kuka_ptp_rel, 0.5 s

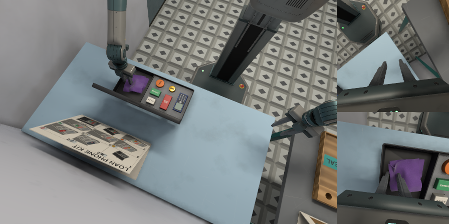R joints 82 63 -121 79 -87 52 -163, 554 -565 23, 0 0 -100, 0 100 0, 27. L joints 70 53 -90 117 -108 78 -141, 515 258 124, 3 -6 -100, 45 89 -4, 44. Torso joints 822. Base. Camera 905 -177 903, -30 -10 -95, -41 91 3

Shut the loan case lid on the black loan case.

R: PTP_REL {A1 9.90, A2 3.69, A3 -1.16, A4 9.12, A5 -1.88, A6 7.76, A7 4.93}
